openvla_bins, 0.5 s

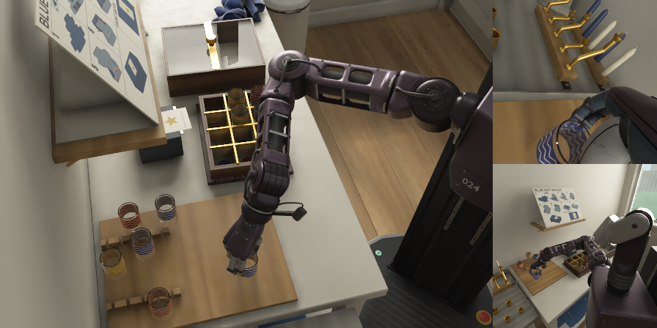R 0 206 1144, 0 61 79, -58 65 -50, 39, tips 13 12 104, 20 64 105, 5 64 105, -8 34 55, -18 33 49. Base. Camera 1102, 0 -61 -79

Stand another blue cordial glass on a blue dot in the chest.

128 95 89 128 128 128 71 128 132 128 128 124 128 128 124 127 128 128 127 128 128 126 128 128 128
